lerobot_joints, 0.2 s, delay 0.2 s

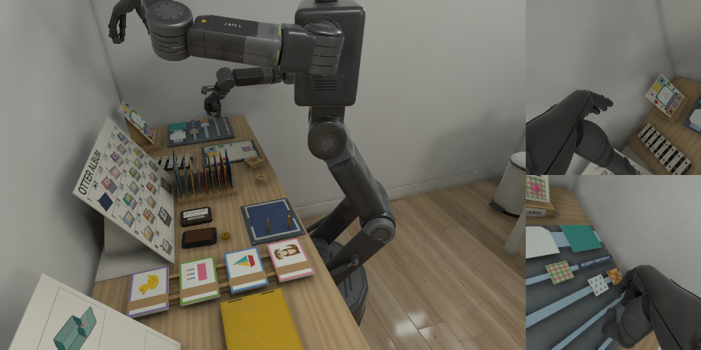R joints 20 45 -33 103 13 -82 71, 466 -349 862, 0 0 -100, 79 -61 0, 8, tips 18 31 106, 18 64 108, 6 43 74, -10 40 66, -22 39 59. L joints 99 11 -66 75 60 -95 55, 562 -1 1268, 1 -6 -100, -100 6 -1, 96, tips 15 12 123, 21 -106 124, 4 -106 125, -13 -107 122, -28 -104 102. Torso joints 385. Base. Camera 31 986 1419, 14 -83 -54, -99 -13 -5
{"right_j1.pos": 20.3, "right_j2.pos": 44.9, "right_j3.pos": -32.9, "right_j4.pos": 102.6, "right_j5.pos": 13.4, "right_j6.pos": -81.5, "right_j7.pos": 70.8, "right_grip.pos": 8, "right_thumb_x.pos": 17.6, "right_thumb_y.pos": 30.7, "right_thumb_z.pos": 106.5, "right_index_x.pos": 17.6, "right_index_y.pos": 63.7, "right_index_z.pos": 107.8, "right_middle_x.pos": 6.4, "right_middle_y.pos": 43.2, "right_middle_z.pos": 74.3, "right_ring_x.pos": -10.1, "right_ring_y.pos": 40.4, "right_ring_z.pos": 65.9, "right_little_x.pos": -21.5, "right_little_y.pos": 38.6, "right_little_z.pos": 59.4, "left_j1.pos": 98.6, "left_j2.pos": 11.0, "left_j3.pos": -65.7, "left_j4.pos": 75.5, "left_j5.pos": 60.1, "left_j6.pos": -94.7, "left_j7.pos": 55.4, "left_grip.pos": 100, "left_thumb_x.pos": 15.1, "left_thumb_y.pos": 12.0, "left_thumb_z.pos": 123.1, "left_index_x.pos": 21.1, "left_index_y.pos": -105.7, "left_index_z.pos": 124.2, "left_middle_x.pos": 4.0, "left_middle_y.pos": -106.3, "left_middle_z.pos": 125.3, "left_ring_x.pos": -12.5, "left_ring_y.pos": -106.9, "left_ring_z.pos": 121.6, "left_little_x.pos": -28.1, "left_little_y.pos": -104.4, "left_little_z.pos": 102.2, "t1.pos": 384.8, "forward.pos": 0.0, "left.pos": 0.0, "turn_left.pos": 0.0}

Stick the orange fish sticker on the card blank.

{"right_j1.pos": 20.3, "right_j2.pos": 44.9, "right_j3.pos": -32.9, "right_j4.pos": 102.5, "right_j5.pos": 13.4, "right_j6.pos": -81.5, "right_j7.pos": 70.8, "right_grip.pos": 8, "right_thumb_x.pos": 17.6, "right_thumb_y.pos": 30.3, "right_thumb_z.pos": 106.4, "right_index_x.pos": 17.4, "right_index_y.pos": 63.3, "right_index_z.pos": 107.6, "right_middle_x.pos": 6.3, "right_middle_y.pos": 43.3, "right_middle_z.pos": 74.1, "right_ring_x.pos": -10.2, "right_ring_y.pos": 40.4, "right_ring_z.pos": 66.0, "right_little_x.pos": -21.3, "right_little_y.pos": 38.6, "right_little_z.pos": 59.3, "left_j1.pos": 98.6, "left_j2.pos": 10.9, "left_j3.pos": -65.7, "left_j4.pos": 75.4, "left_j5.pos": 60.0, "left_j6.pos": -94.7, "left_j7.pos": 55.4, "left_grip.pos": 100, "left_thumb_x.pos": 15.1, "left_thumb_y.pos": 12.0, "left_thumb_z.pos": 123.1, "left_index_x.pos": 21.1, "left_index_y.pos": -105.7, "left_index_z.pos": 124.2, "left_middle_x.pos": 4.0, "left_middle_y.pos": -106.3, "left_middle_z.pos": 125.3, "left_ring_x.pos": -12.5, "left_ring_y.pos": -106.9, "left_ring_z.pos": 121.6, "left_little_x.pos": -28.1, "left_little_y.pos": -104.4, "left_little_z.pos": 102.2, "t1.pos": 384.8, "forward.pos": 0.0, "left.pos": -0.6, "turn_left.pos": 0.0}
